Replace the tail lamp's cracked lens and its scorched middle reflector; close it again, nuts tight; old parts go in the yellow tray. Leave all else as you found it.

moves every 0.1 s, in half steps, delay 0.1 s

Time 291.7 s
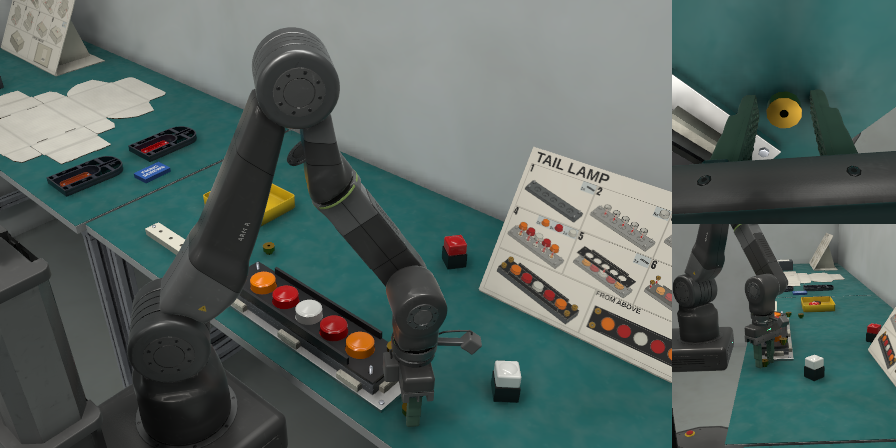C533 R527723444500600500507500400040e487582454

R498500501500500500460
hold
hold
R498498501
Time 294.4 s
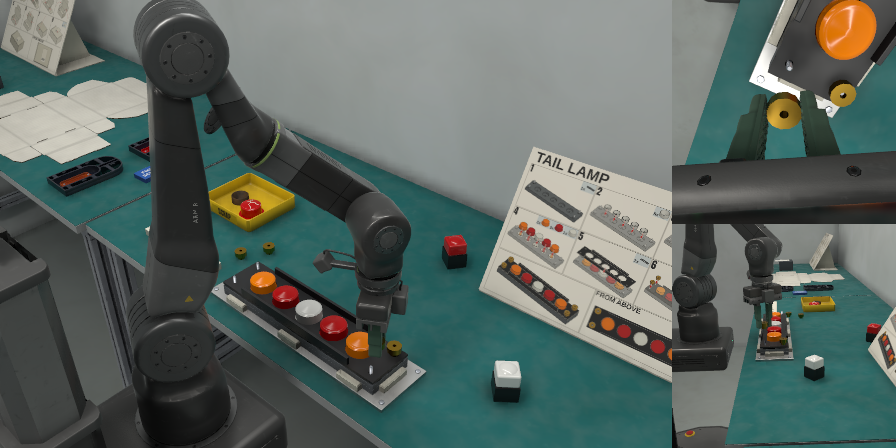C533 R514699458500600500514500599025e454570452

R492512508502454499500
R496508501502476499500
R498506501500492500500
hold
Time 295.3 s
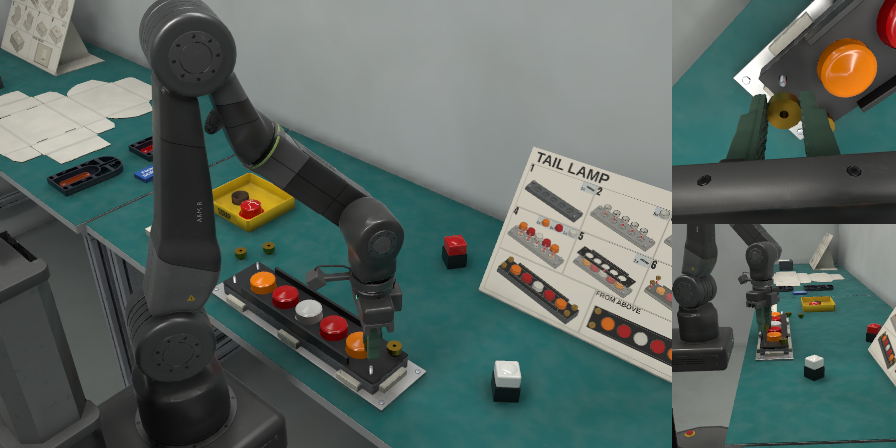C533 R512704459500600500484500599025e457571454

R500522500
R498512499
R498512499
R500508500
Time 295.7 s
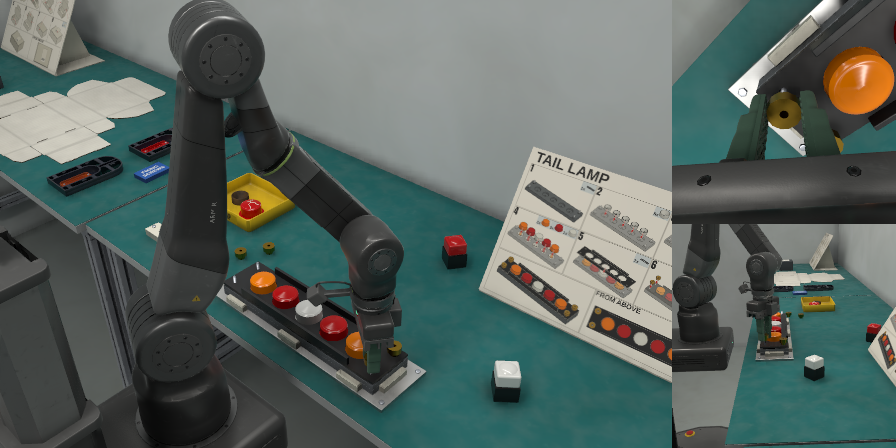C533 R512710459500600500484500599025e464573457

hold
hold
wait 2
R498506501
R498512501500508500500
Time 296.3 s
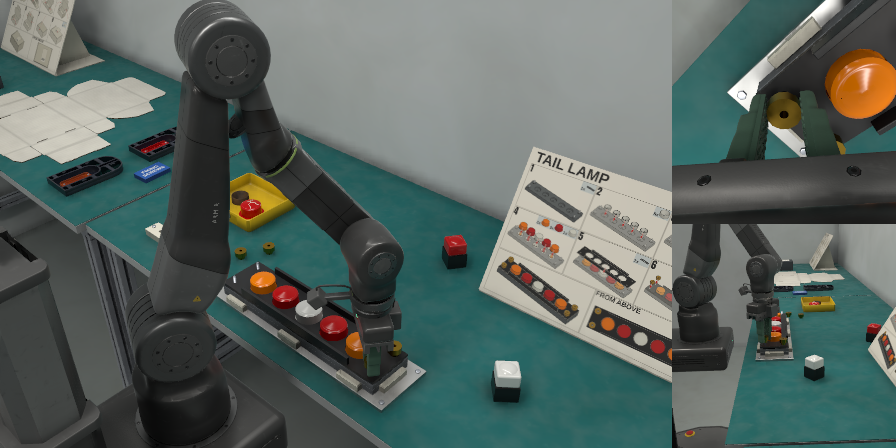C533 R512711459500600500484500599025e465573458

R500510500500546500500
R500504500500588500500
R498502501500608500500
R498502501500612500500
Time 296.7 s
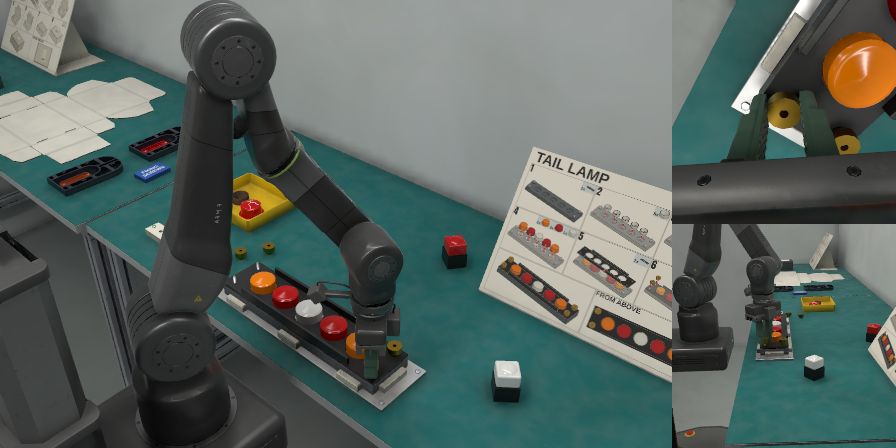C533 R512713459500600500527500596024e467574458

R498502501500612500500
R498502501500614500500
R498502499500614500500
R498502501500612500500
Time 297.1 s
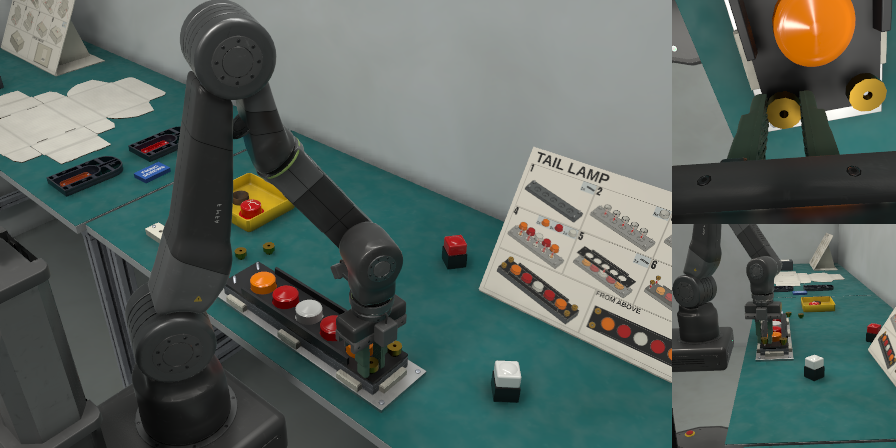C533 R512713459500600500584500554024e466574458

R498502501500612500500
R498502501500614500500
R498502501500614500500
R498502501500614500500
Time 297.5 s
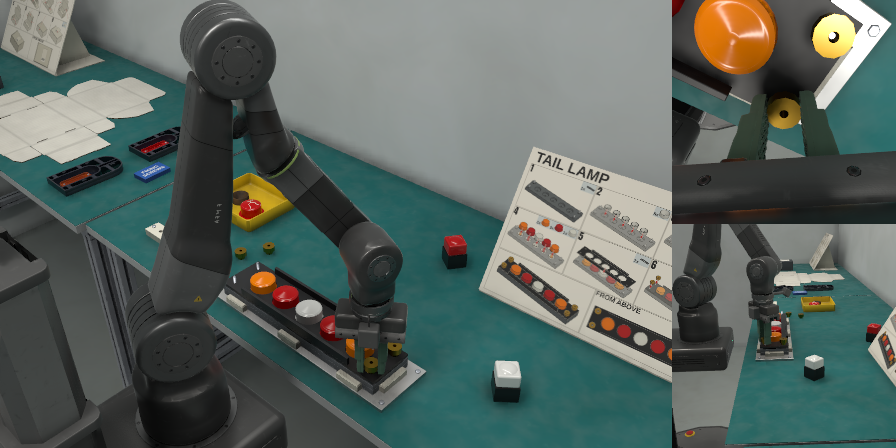C533 R512713459500600500597500474024e466574458

R498502501500612500500
R498502501502612499500
R498502501502614499500
R498502501500614500500
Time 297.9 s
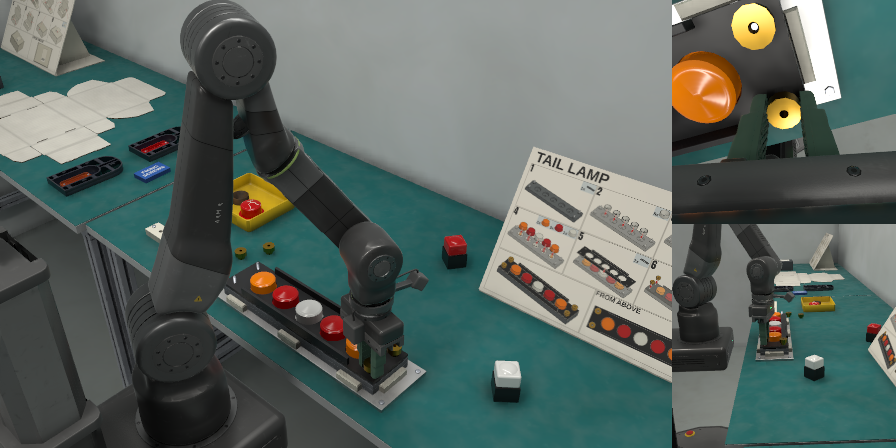C533 R512713459500600500546500411024e466574458

R498502501501612502500
R498502501502612499500
R499502502500614500500
R499502502500614500500
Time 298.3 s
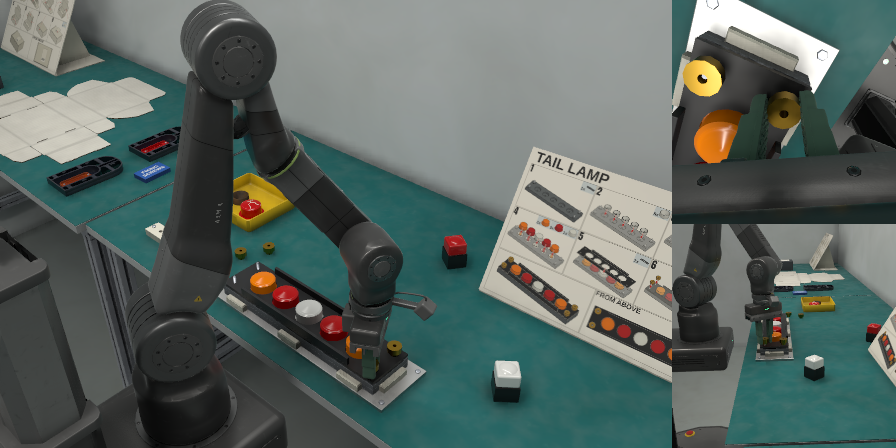C533 R512713459500600500466500406024e467574459

R499502502502614499500
R498502501502612499500
R498502501502612499500
R498502501502614499500
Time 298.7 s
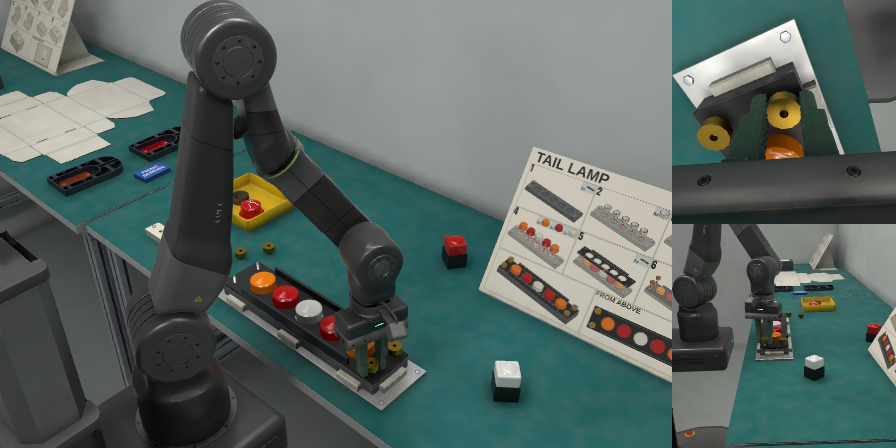C533 R512713459500600499407500462024e467574459

R500502500502614499500
R500502500500614500500
R500502500500614500500
R500502500500606500510
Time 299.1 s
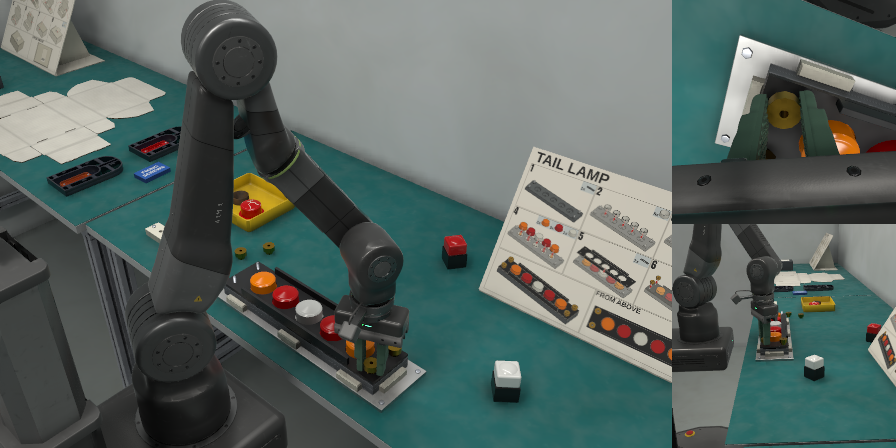C533 R512713459500600500410500543024e467574459

R500502500500566500509
R500502500500524500500
hold
hold
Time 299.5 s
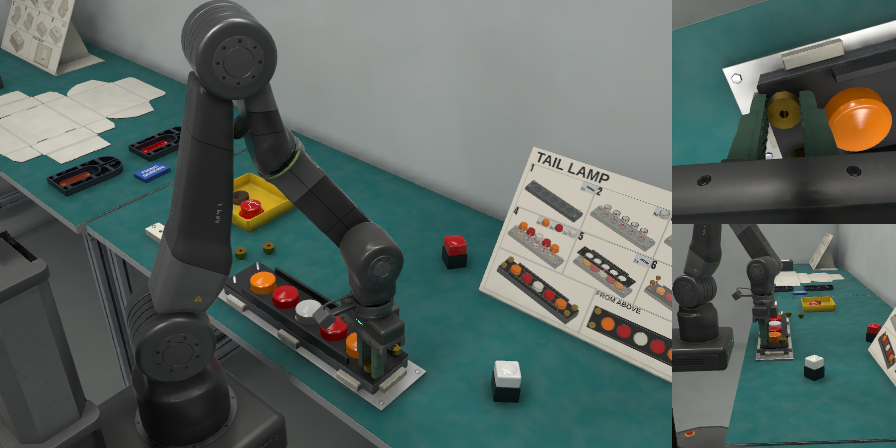C533 R512713459500600500442500582031e467574459

R498500501
R498500501500492500500
R498498501500454500500
R500498500500412500500
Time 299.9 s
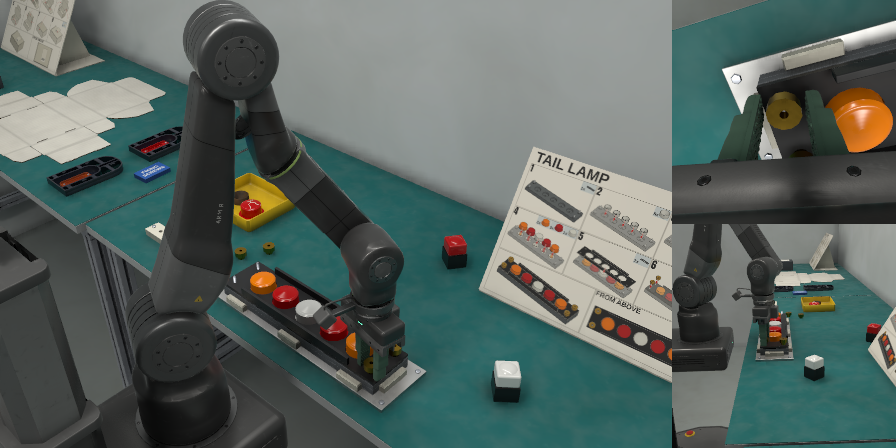C533 R512714459500600500440500580033e467574459

R498498501502392499500
R498500501502388499500
R498500501499388498500
R500500500499388498500
